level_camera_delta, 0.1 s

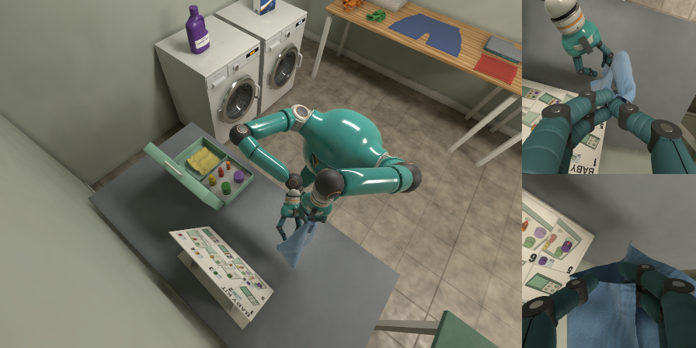R 167 1006 295, -3 61 -79, 97 21 12, 21, tips 0 -20 145, 12 18 147, -12 18 147. L 195 756 288, 1 100 0, 88 0 -47, 0, tips 0 7 145, 12 -4 146, -12 -5 147. Base. Camera 1967, 4 86 51, 100 -5 0

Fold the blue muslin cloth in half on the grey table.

R497492493500500500499t500500500i500500500m500500500 L500500500t500489494i500509496m500510495 B500500500
